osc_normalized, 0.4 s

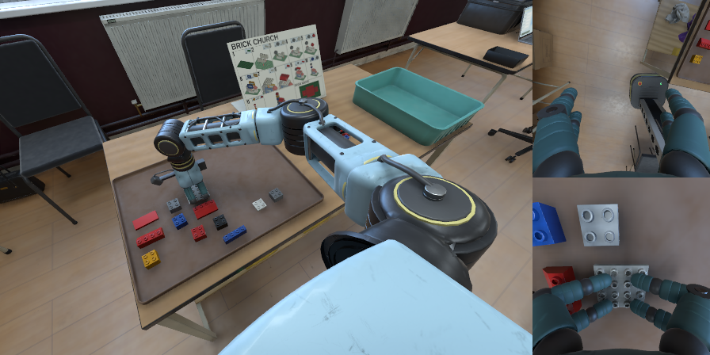R 543 -173 5, 0 0 -100, 97 -23 0, 20, tips 19 -18 109, 19 18 108, -19 18 109, -19 -18 109. L 396 339 314, 0 0 -100, 0 -100 0, 112, tips 19 66 131, 19 -66 131, -19 -66 131, -19 66 131. Head -44 50. Camera 108 -52 556, 46 -45 -77, -70 -72 0

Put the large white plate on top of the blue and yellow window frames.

[0.000, 0.000, 0.000, 0.000, 0.000, 0.000, 0.84, 0.000, 0.015, -0.001, 0.000, -0.015, 0.001, 0.000, -0.031, -0.004, 0.000, 0.018, -0.005, 0.000, 0.000, 0.000, 0.000, 0.000, 0.000, -1.00, 0.000, 0.000, 0.000, 0.000, 0.000, 0.000, 0.000, 0.000, 0.000, 0.000, 0.000, 0.000, 0.000, 0.000]
